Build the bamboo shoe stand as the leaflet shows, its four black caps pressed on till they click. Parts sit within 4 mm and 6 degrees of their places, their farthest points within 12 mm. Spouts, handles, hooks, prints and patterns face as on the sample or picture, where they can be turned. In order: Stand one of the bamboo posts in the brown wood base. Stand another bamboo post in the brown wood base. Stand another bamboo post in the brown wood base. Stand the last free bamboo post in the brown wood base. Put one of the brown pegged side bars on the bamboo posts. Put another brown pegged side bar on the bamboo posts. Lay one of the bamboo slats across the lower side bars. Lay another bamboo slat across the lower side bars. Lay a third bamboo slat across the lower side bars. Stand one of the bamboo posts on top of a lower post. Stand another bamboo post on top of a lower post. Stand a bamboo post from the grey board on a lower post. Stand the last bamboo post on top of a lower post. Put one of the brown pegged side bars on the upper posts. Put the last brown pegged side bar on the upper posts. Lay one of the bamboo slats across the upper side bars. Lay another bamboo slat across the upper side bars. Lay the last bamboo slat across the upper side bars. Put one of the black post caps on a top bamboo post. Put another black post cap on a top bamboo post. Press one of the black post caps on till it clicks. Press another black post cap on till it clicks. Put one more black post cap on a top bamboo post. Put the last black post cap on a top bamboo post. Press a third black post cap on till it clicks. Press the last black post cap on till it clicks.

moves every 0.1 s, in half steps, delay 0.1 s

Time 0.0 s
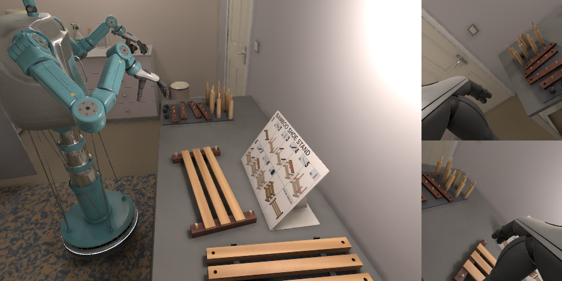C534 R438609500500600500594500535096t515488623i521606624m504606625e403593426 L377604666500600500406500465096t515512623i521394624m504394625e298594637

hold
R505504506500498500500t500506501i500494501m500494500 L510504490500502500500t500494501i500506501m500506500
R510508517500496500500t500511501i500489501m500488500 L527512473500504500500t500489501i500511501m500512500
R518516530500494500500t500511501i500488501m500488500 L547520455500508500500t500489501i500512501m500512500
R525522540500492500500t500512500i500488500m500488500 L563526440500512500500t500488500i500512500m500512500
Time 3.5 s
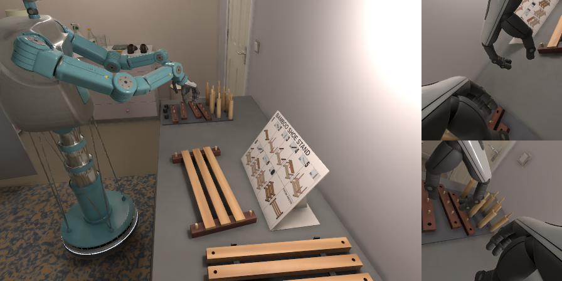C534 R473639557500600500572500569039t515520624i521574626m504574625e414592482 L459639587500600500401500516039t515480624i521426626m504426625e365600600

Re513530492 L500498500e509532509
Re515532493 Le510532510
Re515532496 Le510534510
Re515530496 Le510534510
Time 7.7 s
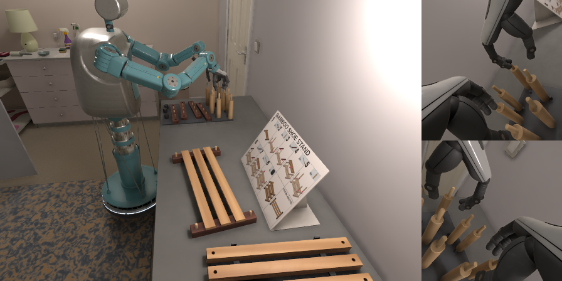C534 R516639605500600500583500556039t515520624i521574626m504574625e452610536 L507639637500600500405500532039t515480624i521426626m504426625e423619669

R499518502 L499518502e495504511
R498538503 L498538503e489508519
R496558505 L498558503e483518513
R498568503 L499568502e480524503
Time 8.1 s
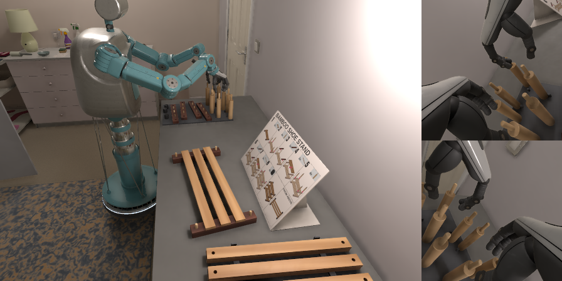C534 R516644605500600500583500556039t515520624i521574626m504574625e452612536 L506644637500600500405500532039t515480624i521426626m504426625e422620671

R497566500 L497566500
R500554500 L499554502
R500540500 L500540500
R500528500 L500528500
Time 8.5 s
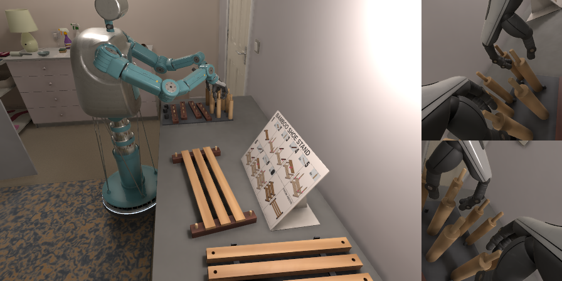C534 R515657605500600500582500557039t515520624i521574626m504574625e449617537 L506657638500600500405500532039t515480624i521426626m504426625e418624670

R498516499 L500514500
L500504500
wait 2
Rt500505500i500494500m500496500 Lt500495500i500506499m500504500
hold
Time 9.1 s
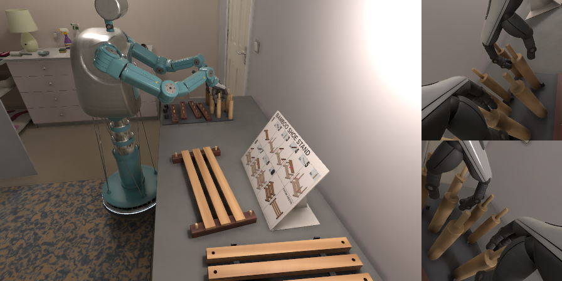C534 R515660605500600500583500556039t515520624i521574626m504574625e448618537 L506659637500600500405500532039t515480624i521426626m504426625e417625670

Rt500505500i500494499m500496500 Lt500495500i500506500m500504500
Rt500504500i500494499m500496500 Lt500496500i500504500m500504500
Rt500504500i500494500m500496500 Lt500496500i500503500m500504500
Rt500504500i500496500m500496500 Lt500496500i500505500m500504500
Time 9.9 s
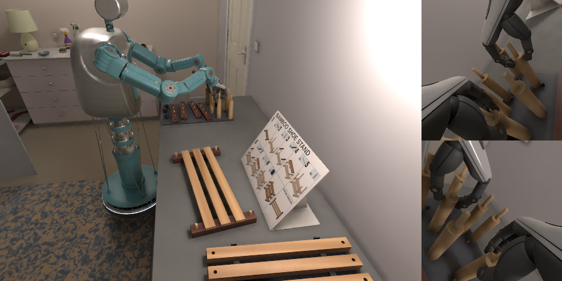C534 R515659605500600500583500556024t515526624i521565625m504565625e448618537 L506659637500600500405500532023t515473625i521435626m504436625e417625670

Rt501513497i500492498m500499499 Lt500494499i500504500m500500499
Rt502519495i499489497m500497498 Lt501487497i500508498m500501498
Rt501516496i499490497m500494498
Rt500509498i500494498m500495498 Lm500503499
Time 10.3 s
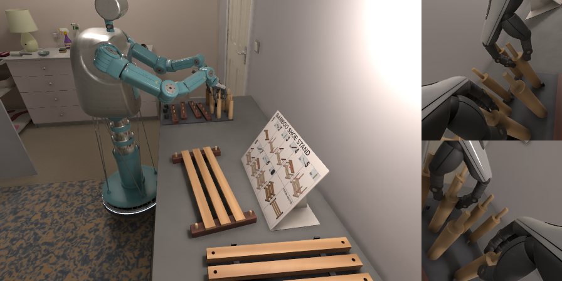C534 R515660605500600500583500556019t515530624i521562625m504565625e448618537 L506659637500600500405500532021t515472624i521435625m504436625e417625670

Lt501489497i499508498m500504499
hold
hold
hold
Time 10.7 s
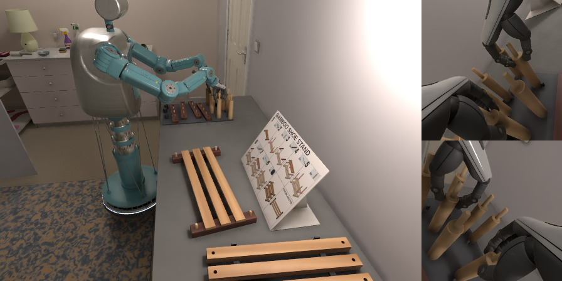C534 R515660605500600500583500556019t515530624i522562624m504564625e448618537 L506659638500600500405500532020t515471624i521435625m504436625e417625670

hold
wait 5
R500488500 L500488500
R500468500 L500468500
R502442501 L500440500
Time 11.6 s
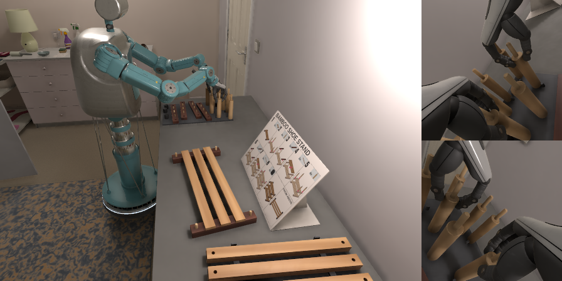C534 R515658605500600500583500556019t515530624i522562624m504564625e448618537 L506658637500600500405500532020t515471624i521436625m504437625e418625670

R500422500 L500418500
R500406500t500510497 L500404500
R500402500t500512496i499493498 L500400500t500488497i500509497m500504498
R500400500t500514496i499492498m501494498 L500398500t500486496i500510497m500505498e527444517
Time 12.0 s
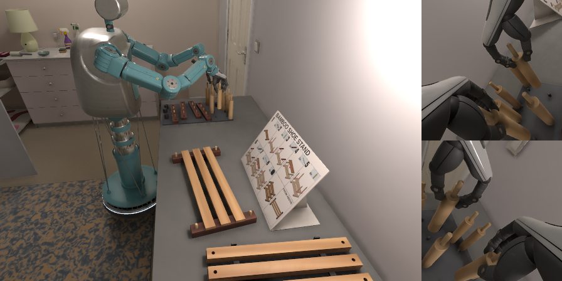C534 R515641605500600500583500556019t515530624i522562624m504564625e451613536 L506640638500600500405500532020t515471624i521436625m504437625e421620671

R500398500 L500398500t501484496i499511497e527438517
R498400499t501515496i499491498 L498398503e526440509
R499402494m500493498 L493400503i499510497e522438511
R500430473 L480418518500492500500m501506498e508450530
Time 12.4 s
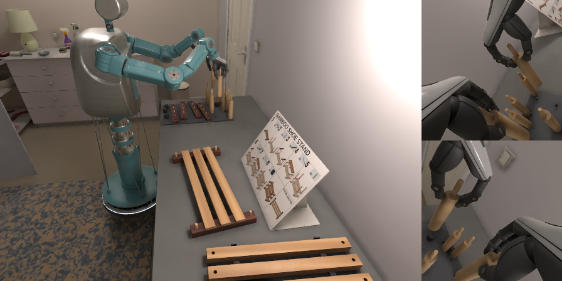C534 R515619605500600500582500557018t515530624i521561625m505565625e455602538 L506618638500600500405500532020t514471624i521436625m504437625e427607674

R498478442500502500500 L458448544500480500500
R497522419 L440476563499470502500
R496544413499504502500 L432496567499466502500
R495550415 L435514566500466500500
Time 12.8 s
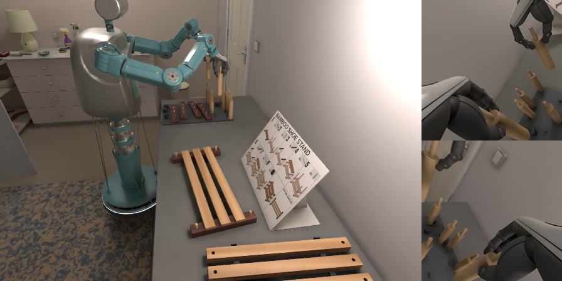C534 R515616592500600500583500555018t514530624i521561625m504564625e456601530 L496608647500600500401500516020t514471624i521436625m504437625e425603682

R495552415500504500500e475534422 L442532559500468500500
R495552415 L456554544499478502500
R497554416500502500500 L469578529500490503500
R498552417499502502500 L483592517
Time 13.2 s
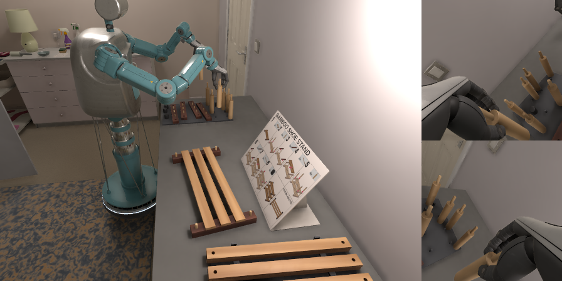C534 R514629572500600500585499553018t514530624i521561625m504564625e448611510 L484619659500600500400500497020t514471624i521436625m504437625e413614693

R496548420499504502500 L494596508
R496542430 L499582502500500500500
R498532449500502500500 L500562500
R498518469 L500538500
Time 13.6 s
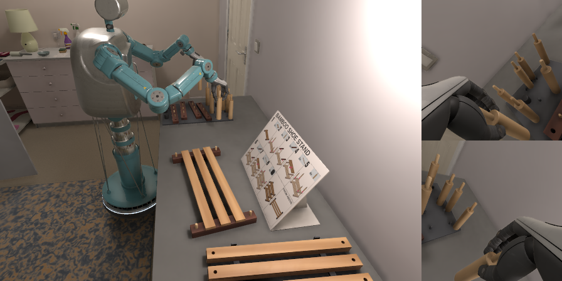C534 R513637558500600500586500552018t514530624i521561625m504564625e443614501 L483635660500600500400500496020t514471624i521436625m504437625e406621694

R499508487 L500518500
hold
R500500500
hold
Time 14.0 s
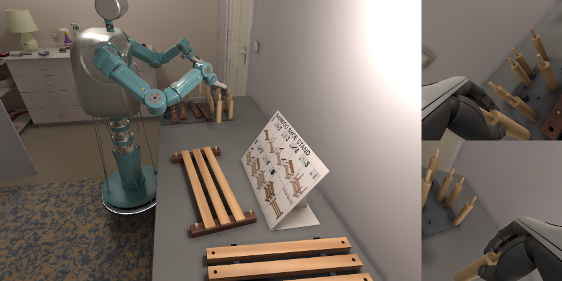C534 R513639555500600500586500551018t514530624i521561625m504564625e441615499 L484639660500600500400500496020t514471624i521436625m504437625e404623694

B500498500
B500493500
B499487500
B499479500
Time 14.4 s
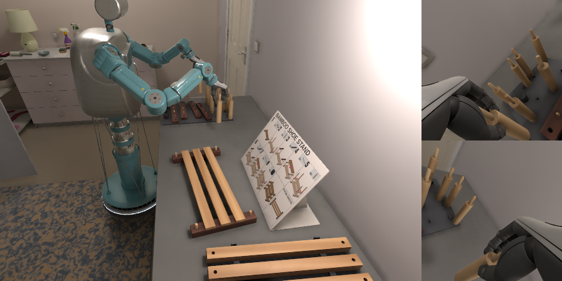C534 R513639554500600500586500551018t515530624i521561625m504564625e441615497 L484639658500600500400500496020t514471624i521436625m504437625e404623693

B499472500
B499466500
B499460499
B499454499
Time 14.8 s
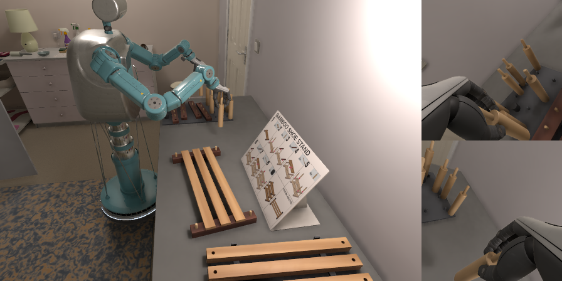C534 R515639540500600500586500551018t514530624i521561625m504564625e443615486 L486639645500600500400500496020t514471624i521436625m504437625e406623681

B499449500
B498444500
Lt503485495m500506497 B498440500
B498437499
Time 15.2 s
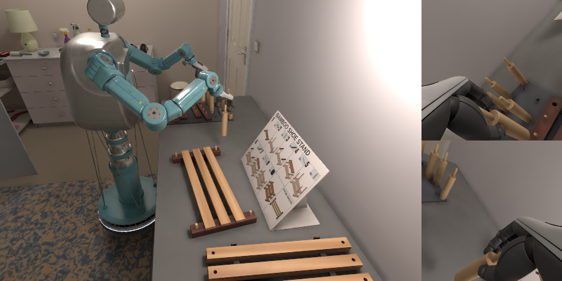C534 R519639517500600500586500551018t514530624i521561625m504564625e446615464 L490639622500600500400500497020t514471624i521436625m504437625e410623659

B498434499
B498432499
B498431500
B498430500
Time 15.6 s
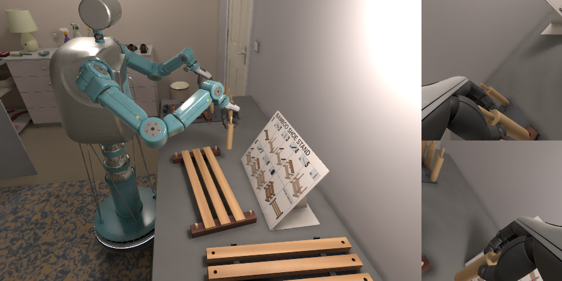C534 R523639487500600500586500551018t514530624i521561625m504564625e450615434 L495639592500600500400500497019t516471624i521436625m504437624e415623630

B498429499
B498430499
B499432500
B499434500
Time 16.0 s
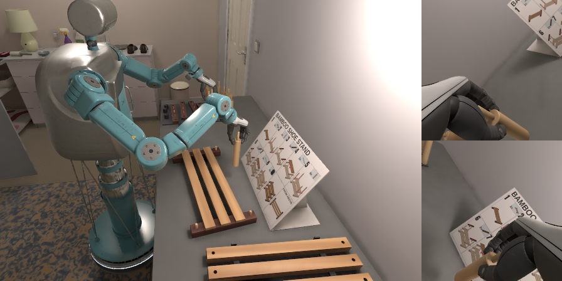C534 R528639455500600500586500551018t514530624i521561625m504564625e455615403 L500639560500600500400500497019t516471624i521436625m504437624e420623599

B498437499
B498441499
B498445500
Lt501485496 B499449500
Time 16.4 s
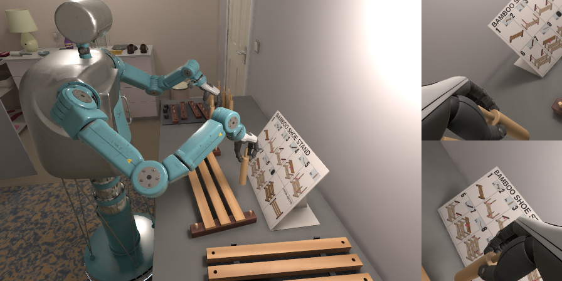C534 R533639428500600500586500551018t514530624i521561625m504564625e459615375 L504639533500600500400500497019t516471624i521436625m504437624e424623571

B499454500
B499460499
B499466499
B499472500
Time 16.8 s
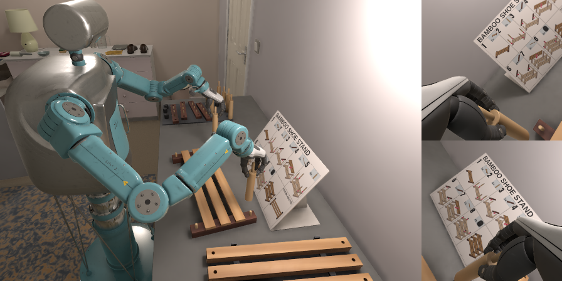C534 R536639408500600500586500551018t514530624i521561625m504564625e463615354 L507639513500600500400500497020t515471624i521436625m504437624e428623550

B499479500
B500486500
B500493500
hold
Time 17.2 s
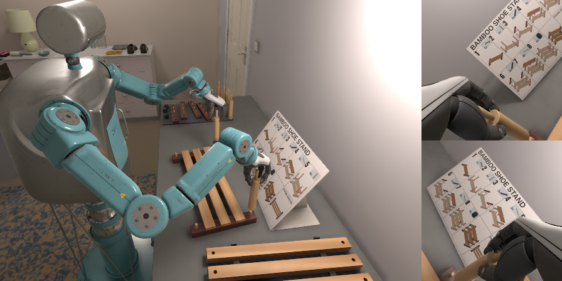C534 R537639400500600500586500551018t514530624i521561625m504564625e464615344 L508639505500600500400500497020t515471624i521436625m504437624e429623540

hold
hold
hold
R500502500 L500502500
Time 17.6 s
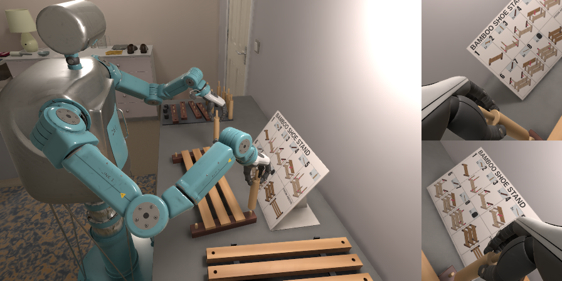C534 R537639400500600500586500551018t514530624i521561625m504564625e464615344 L508639505500600500400500497020t515471624i521436625m504437624e429623540

R501514506503500500500 L500514503497500500500
R502528511 L501528506496498499500
R501534513504498498500 L501534506496498499500
R500530510504498498500 L499532504497498500500t500485496i499511497
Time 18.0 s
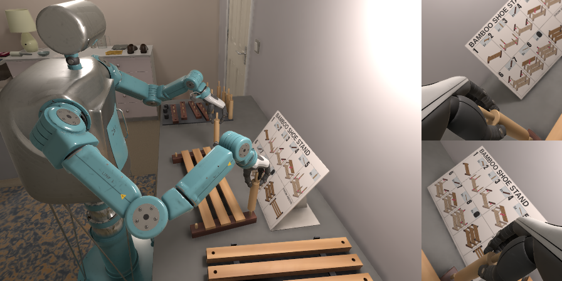C534 R537643402500600501586499551018t514530624i521561625m504564625e463616345 L509643506500600498400500496020t515471624i521436625m504437624e428625540

R501518506 L499520502
R500506503
hold
hold
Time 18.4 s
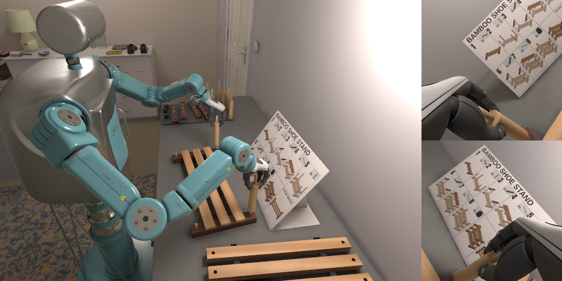C534 R537646403501600503586498551018t514530624i521561625m504564625e462618345 L509646506500600497400500496020t514472624i521437625m504437624e426626540

R499502502 L498504499
R500508503 L500508497
R500510503 L501510498
R499510502t501514496i499491496 L500510500
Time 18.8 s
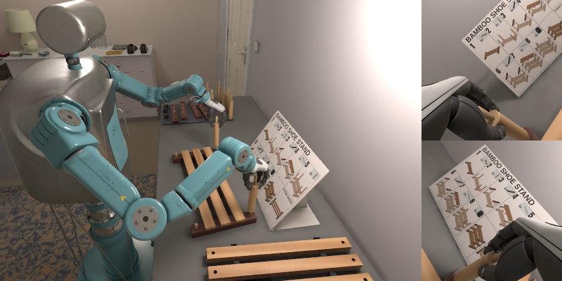C534 R537647403501600503586498551018t514530624i521561625m504564625e462619345 L508647506500600497400500496020t514472624i521437625m504437624e426627540

R498510499 L500508500
R500508500 L500508500
R501508498 L500508500
R500512500 L500510500
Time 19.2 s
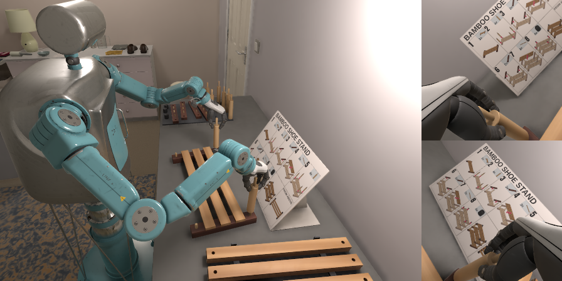C534 R537649403501600503586498551018t514530624i520561624m504564625e462620345 L508649506500600497400500496020t514472624i521437625m504437624e425627540

R498514499 L500510500
R498518499 L500512500499500502500
hold
R501512498
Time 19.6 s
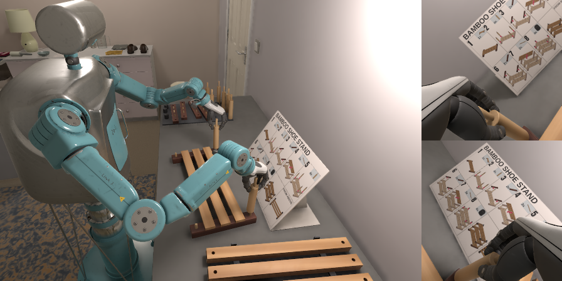C534 R537650403501600503586497551017t515530624i520560624m504564625e461620345 L508651506500600497400500496019t514472624i521437625m504437624e424628539

hold
Ri500494498m501493497
R501508498
R500500500498500499500 Lt502484496m500504499
R499494502495500496500
R499488502494500495500
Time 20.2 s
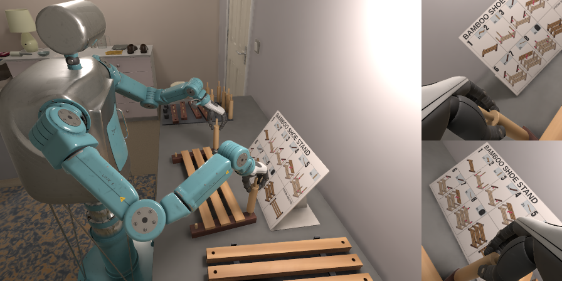C534 R537650403502600502586497551017t515530624i521560624m505564625e461620346 L509651506500600497400500496019t514472624i521437625m504437624e424628539

R499482502494500495500
R500488500
hold
hold
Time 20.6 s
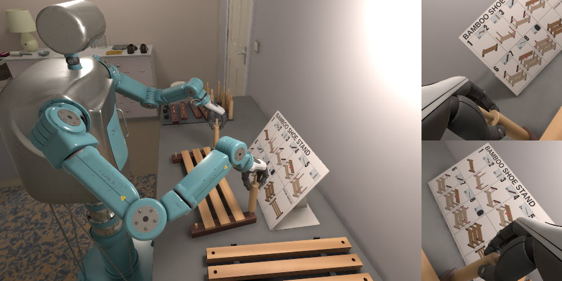C534 R537647403504600498586497551017t515530624i521560624m505564625e462619345 L509651506500600497400500496019t514472624i521437625m504437625e424628539

hold
hold
hold
R500500503
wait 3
R497504498
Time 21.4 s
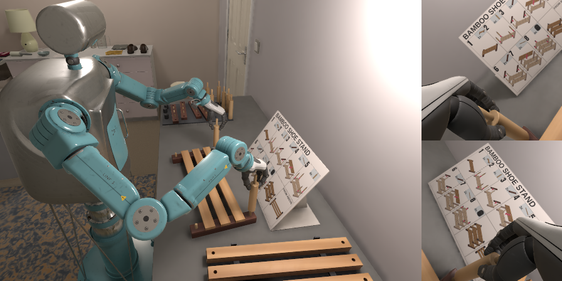C534 R537647404504600499586497551017t515530624i521560624m505564625e462619346 L509651506500600497400500496019t514472624i521437625m504437625e424628539

R494508498
R494510498
R498508499
R500510500
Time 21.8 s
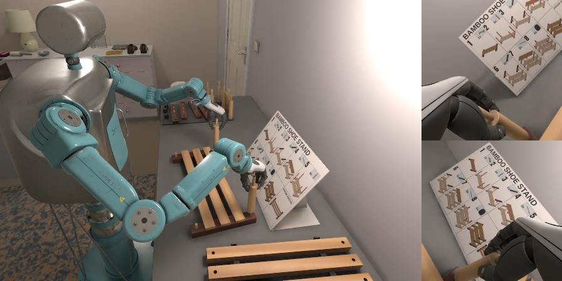C534 R536649403504600499586497551017t515530624i521560624m505564625e461620345 L509651506500600497400500496019t514472624i521437625m504437625e424628539

R502510501
R502510501t500515496i500495499
R500510500
R500510500
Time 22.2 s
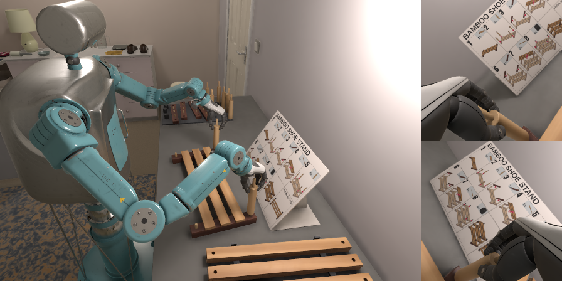C534 R536651403505600499586497551017t515530624i521560624m505564625e461621345 L509651506500600497400500496019t514472624i521437625m504437625e424628539

R500512500
hold
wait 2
R498506499t500507498i500497499m500496498 L500504500t501492498i500505498m500502499
R500504500500502500500t500499500i500499500m500499500 L500502500t500501500i500501500m500501500
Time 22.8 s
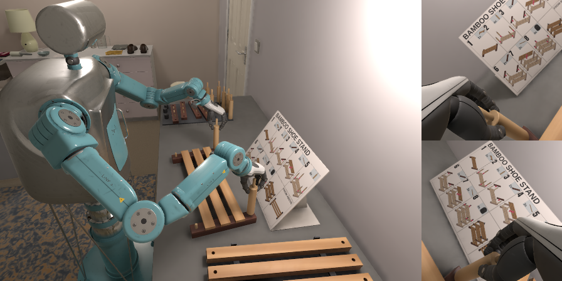C534 R536652404505600499586496551017t515530624i521560624m505564625e460621345 L508651506500600497400500496019t514472624i521437625m504437625e424628539

R501502498i500501500m500501500 L500500500i500499500m500499500
R500500500500500500500t500499500i500502500m500502500 L500500500498500499500t500501500i500498500m500498500
Rt500499500i500503500m500503500 Lt500501500i500498500m500497500
R500496500t500498500i500503500m500503500 L499498502500500500500t500502500i500497500m500497500
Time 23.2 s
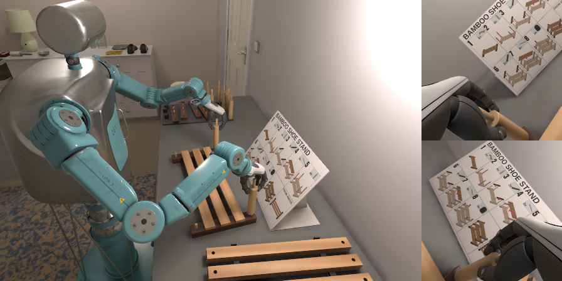C534 R536652403505600499586496551021t515528624i521561624m504566625e460621345 L508651506500600496400500496023t514474624i521435625m504435625e424628540

R503482500502500504500t500494500i500508501m500506500 L500486500502500501500t501506500i500493500m500494500
R503468500503500507500i500508501m500504500 L501474498504500501500t501504500i500494500
R504466495503500507500 L500470497506500499500
R504472491501500506500t501498500i500503500 L497474498m501498500
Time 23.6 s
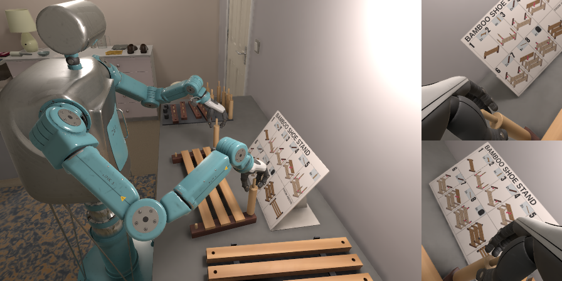C534 R536647403502600500586498551032t514523624i521569625m504572625e462620345 L508647506500600498400500496034t515478624i521429625m503430625e425627540

R504486491i500502500 L498486499
L500496500502500501500
hold
hold
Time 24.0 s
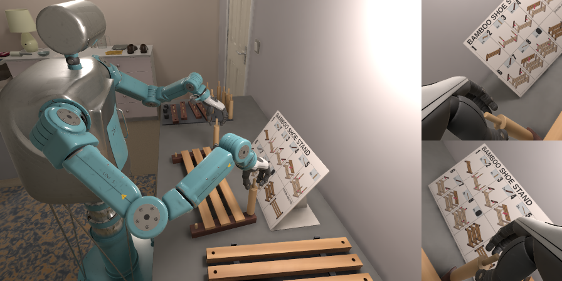C534 R537644402500600500586500551035t515522624i521571625m504572625e463617345 L508644506500600500400500496035t515478624i521428625m504428625e427626540

R500502497t500503500i500498500m500498500 L500504500t500497500i500503500m500502500
R500504497t500505500i500496500m500496500 L500508500t500495500i500505500m500504500
R501504498i500496500 Lt500495500i500505500
Rt500504500i500496500m500496500 Lt500495500i500505500m500504500
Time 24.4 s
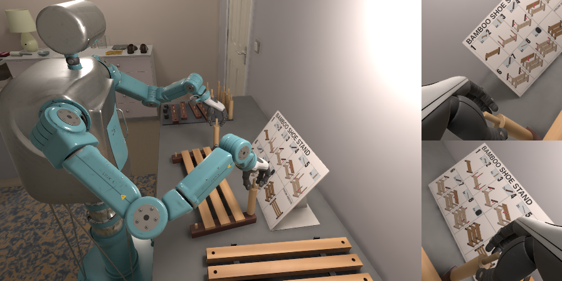C534 R537645402500600500586500551029t515525624i521569625m504569625e463618345 L508645506500600500400500496029t515475624i521432625m504431625e427626540

Rt500504500i500496500m500496500 Lt500496500i500505500m500504500
Ri500496500m500496500 Lt500496500i500505500m500504500
Rt500504500i500496500m500496500 Lt500496500i500505500m500504500
Rt500503500i500496500m500496500 Lt500496500i500505500m500504500
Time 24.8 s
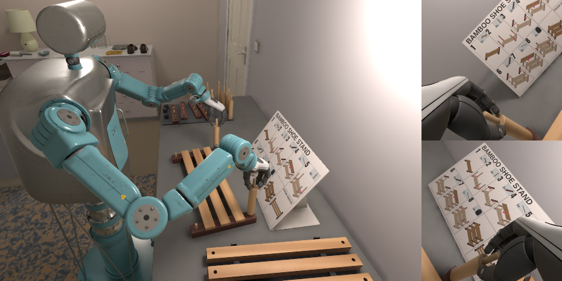C534 R537645402500600500586500551020t515529624i521564625m504564625e463618345 L508645506500600500400500496019t515470624i521437625m504435625e427626540

Rt500503500i500496500m500496500 Lt500496500i500505500m500504500
Rt500504500i500495500m500496500 L500502500t500496500i500506500m500504500
R499504502i500495500m500496500 L500506500t500496500i500506500m500504500
R499508502t499504500i500495500m500496500 L500510500t500496500i500506500m500499501
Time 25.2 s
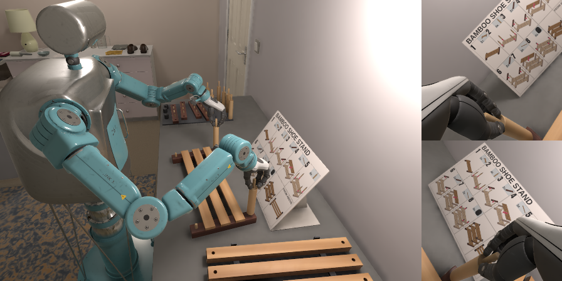C534 R537645402500600500586500551012t516533624i521559625m505560625e463618345 L508645506500600500400500496009t515466624i521443626m505440625e427626540

R499514502t499499500i500495500m500501500 L499514502500500500500t500497499i500502499m500499500
R499516502t500501500i500499500m499500500 L499518502t501493497i500504497m500501499
R499520502t500506498i500497498m500499499 L499520502t501492497i499505497
R500522500t501511497i499496498m500497499 L500520500t501491497
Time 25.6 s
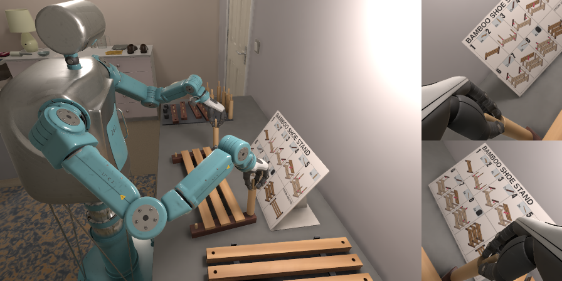C534 R537646402501600500586499551011t515532625i521556626m504559625e463618345 L508647506501600499400501496009t515466624i521444626m504440625e426627540

R501524498t502513496i499493497m500496498 L500520500t501490497i499507497m500503499
R500524497t501512496 L499520502
R498524499 L499520502t502488497i500508497
R498524499 L499520502
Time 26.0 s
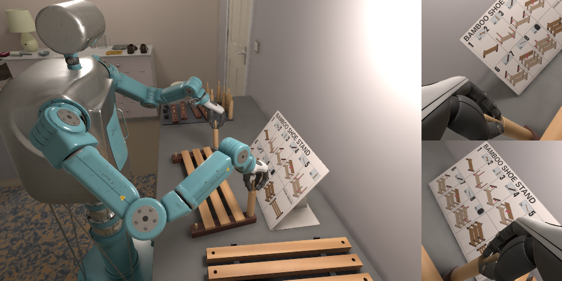C534 R537648402501600500586499551010t515533624i521558625m504559625e462619346 L508649506501600500400501496009t514466624i521444625m504440625e425627540

R500524497 L497524500t502492498i500506498m500502499
R500524497 L497530500t502494499i499505499
R500526497 L499534502
R498532496 L498534503
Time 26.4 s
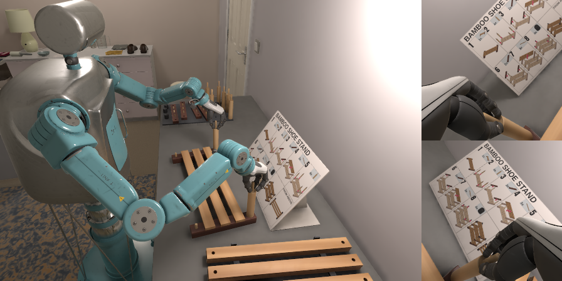C534 R537649402502600501586498551010t514533624i521558625m504559625e462620345 L508649506502600499400502496009t513465624i522444626m504438625e424628540

R498536496 L499526502t503493498i499506498
R500538497 L500514503t503492498m500504499
R498528499 L503504502t503490497i499508497
R498514499 L504494501
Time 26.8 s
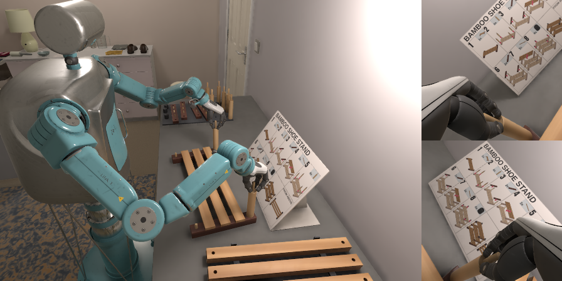C534 R537649402502600501586498551010t514534623i521558626m504560625e461620345 L508649506501600499400501496009t513465624i521444626m504438625e424628539

R498504499 L503494500
R500496500
R500494500 L500498500t501494498i500504499m500504499
R500496500 Lt500496499i500503499m500503499
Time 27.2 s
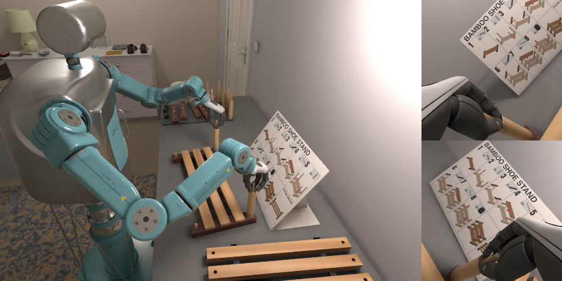C534 R537649402500600500586500551009t514535624i521558625m504559625e462619346 L508648506500600500400500496000t516460623i521449624m504440625e425627540

Lt500497499i500502499m500502499
Rm501496499 Lt500499500i500501500m500501500
Rt501505499i500497499 Lt500498500m500502500
R498504499t501508498i500495498m501496499 L500504497t500495498i500503499m500503499
R497510498t501509497i500494498 L496510495t500494498
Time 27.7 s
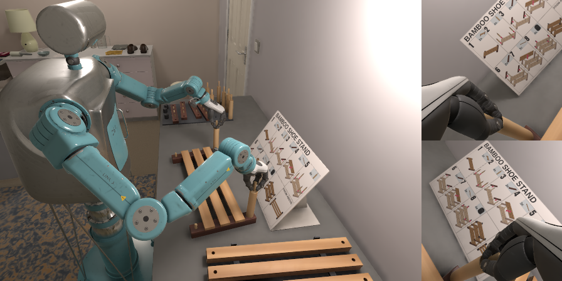C534 R537648402500600500586500551001t516539623i521554624m504557625e462619346 L508648506500600500400500496001t516461623i521449625m504441625e425627539

R497512498t500509497m500495498 L496512495t500493498i499504499m501503499
R497512498t500511496i499495498m500494497 L496512495t500492498i499505498m501503499
Rt500513495i499494498m500493497 Lt501490497i499506498m501504499
Rt500514494i499492496 Lt501488496i500507497
